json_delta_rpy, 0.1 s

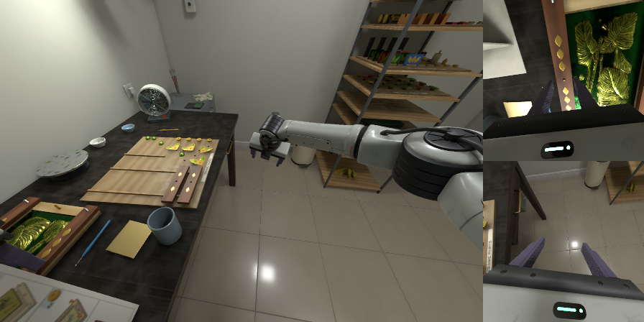R 688 -21 87, 52 0 -85, -22 -97 -14, 96. L 219 573 66, 0 0 -100, 0 100 0, 52. Base. Camera 154 11 528, 75 10 -65, 14 -99 0

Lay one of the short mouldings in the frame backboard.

{"left": {"position": {"x": 19.9, "y": -13.4, "z": 7.3}, "grip": 0.43}}
